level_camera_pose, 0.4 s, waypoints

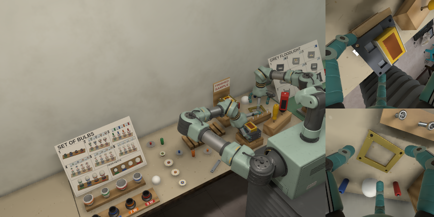R 467 1288 1527, 0 100 0, -98 0 -22, 101, tips 0 -58 147, 50 29 147, -50 29 147. L 324 1216 1247, 45 87 22, 78 -50 38, 136, tips 0 112 126, 53 -23 148, -54 -24 148. Base. Camera 1344, -7 63 77, 99 12 0
R617822632500600500402500478101t500500500i500500500m500500500 L581804562545587522578450538136t500500500i500500500m500500500 B500500500

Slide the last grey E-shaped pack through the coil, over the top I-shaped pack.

L581804562545587522578450538142i515492498m487493499
